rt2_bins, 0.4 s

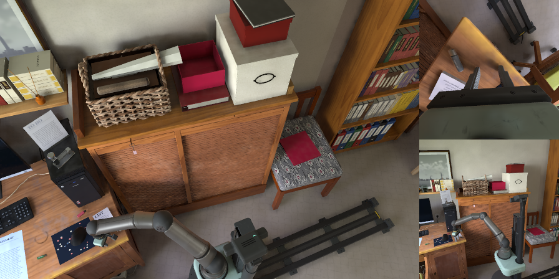R 535 -332 794, -1 0 -100, 56 83 -1, 42. Base. Camera 170 350 2602, -19 -50 -84, -93 37 -2

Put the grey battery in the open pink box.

0 106 108 144 129 127 142 184 128 128 128
